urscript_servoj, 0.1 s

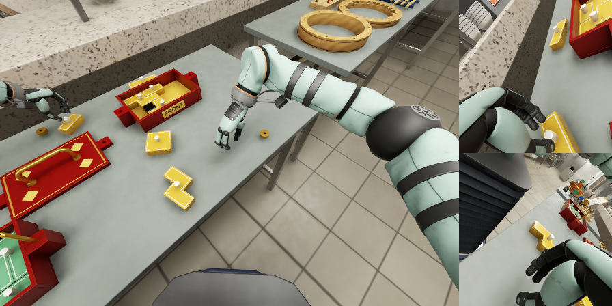R joints 89 29 -63 69 -99 103 69, 511 16 68, 0 0 -100, -71 71 0, 22, tips 13 22 104, 20 57 105, 5 57 105. L joints 71 87 -71 64 122 -46 0, 610 562 60, 0 0 -100, -100 0 0, 22, tips 13 -22 104, 20 -56 105, 5 -56 105. Torso joints 155. Base. Camera 203 5 473, 56 3 -83, 4 -100 -1
servoj([1.5612, 0.5101, -1.0989, 1.2078, -1.7197, 1.7956, 1.1971]) # right
rq_move(185) # right
set_thumb([0.013, 0.022, 0.104]) # right
set_index([0.020, 0.057, 0.105]) # right
set_middle([0.005, 0.057, 0.105]) # right
servoj([1.2348, 1.5226, -1.2435, 1.1164, 2.1292, -0.7952, 0.0011]) # left
rq_move(187) # left
set_thumb([0.013, -0.022, 0.104]) # left
set_index([0.020, -0.056, 0.105]) # left
set_middle([0.005, -0.056, 0.105]) # left
set_torso([0.155])
set_base([0.000, 0.000, 0.0000])

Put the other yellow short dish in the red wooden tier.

rq_move(184) # right
servoj([1.2262, 1.5140, -1.2433, 1.1086, 2.1301, -0.7851, -0.0083]) # left
rq_move(186) # left
set_thumb([0.013, -0.022, 0.105]) # left
set_middle([0.005, -0.057, 0.105]) # left
set_base([0.000, 0.000, -0.0004])
